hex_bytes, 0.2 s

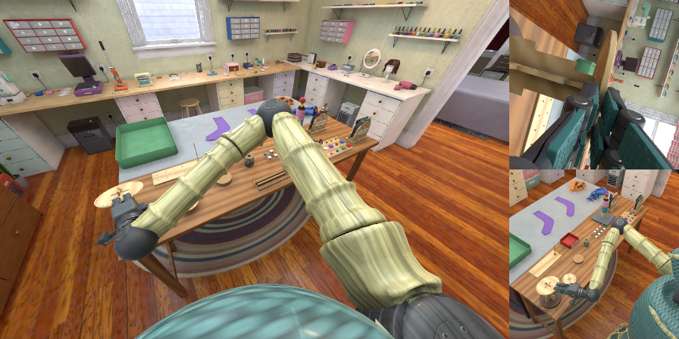R -431 459 352, -67 26 70, -14 -96 23, 6. Base. Camera 667, 0 67 74, 100 0 0

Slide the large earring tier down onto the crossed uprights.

8067C28057518017CDFFF800800800
